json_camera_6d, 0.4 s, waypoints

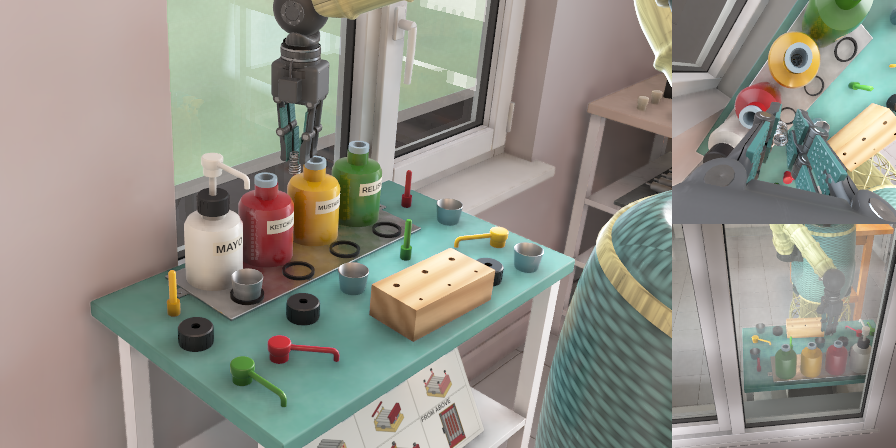R -61 -126 1416, -4 89 46, 93 20 -31, 19. Camera 751, 5 -89 -46
{"arm": {"position": [-0.061, -0.126, 1.416], "rotation": [0.372, -0.417, 0.829, 0.927, 0.203, -0.314], "gripper": 0.019}}

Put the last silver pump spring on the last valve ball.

{"arm": {"position": [-0.103, -0.138, 1.425], "rotation": [0.372, -0.419, 0.828, 0.927, 0.207, -0.312], "gripper": 0.015}}
